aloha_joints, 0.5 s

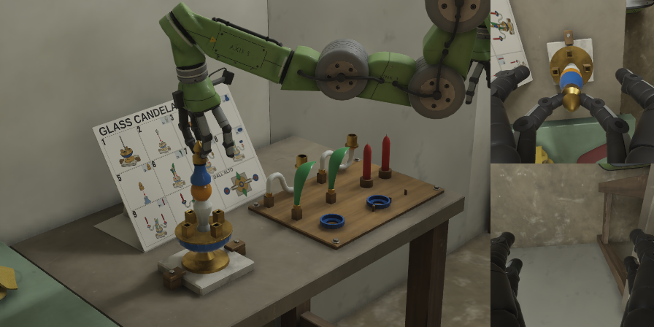R joints 36 -15 57 76 74 -164 -49, 389 -424 975, 0 0 -100, 6 100 0, 126, tips 18 -74 147, 18 74 147, -18 74 147, -18 -74 147. L joints 37 9 78 24 74 -157 26, 472 459 1064, -2 -14 -99, -99 13 0, 98, tips 18 57 147, 18 -57 147, -18 -15 148, -18 14 148. Torso joints 793. Base. Camera -709 1431 1692, 68 -62 -40, -68 -73 -3
[0.643, 0.156, 1.362, 0.414, 1.298, -2.747, 0.456, 0.78, 0.018, 0.057, 0.147, 0.018, -0.057, 0.147, -0.018, -0.015, 0.148, -0.018, 0.014, 0.148, 0.636, -0.260, 0.994, 1.324, 1.299, -2.861, -0.854, 1.00, 0.018, -0.074, 0.147, 0.018, 0.074, 0.147, -0.018, 0.074, 0.147, -0.018, -0.074, 0.147, 0.793, 0.000, 0.000, 0.000]

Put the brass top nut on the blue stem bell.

[0.616, 0.182, 1.327, 0.422, 1.323, -2.895, -0.274, 0.78, 0.018, 0.057, 0.147, 0.018, -0.057, 0.147, -0.018, 0.001, 0.141, -0.018, -0.002, 0.141, 0.636, -0.260, 0.995, 1.324, 1.299, -2.861, -0.853, 1.00, 0.018, -0.074, 0.147, 0.018, 0.074, 0.147, -0.018, 0.074, 0.147, -0.018, -0.074, 0.147, 0.793, 0.000, 0.000, 0.000]
